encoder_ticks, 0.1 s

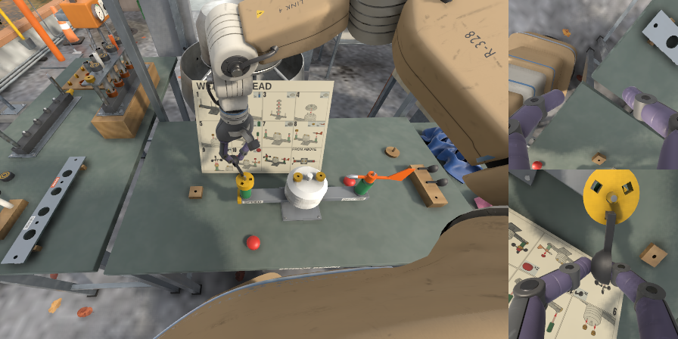R joints 111 4 -121 84 -61 21 70, 433 -115 164, 4 1 -100, -18 98 0, 0, tips 0 -9 145, 0 7 146. L joints 141 59 -133 117 -81 23 -19, 322 409 252, 0 0 -100, 94 34 0, 56, tips 0 37 146, 0 -36 146. Torso joints 597. Base. Camera 85 -25 597, 55 -22 -81, -37 -93 0
3307,2097,669,3005,1351,2285,2845,0,0,-9,145,0,7,146,3657,2714,535,3381,1122,2305,1831,56,0,37,146,0,-36,146,597,0,0,2048

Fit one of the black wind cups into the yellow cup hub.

3293,2092,662,2999,1360,2276,2835,0,0,7,138,0,-16,134,3657,2714,535,3382,1122,2305,1831,57,0,37,146,0,-36,146,597,0,0,2048
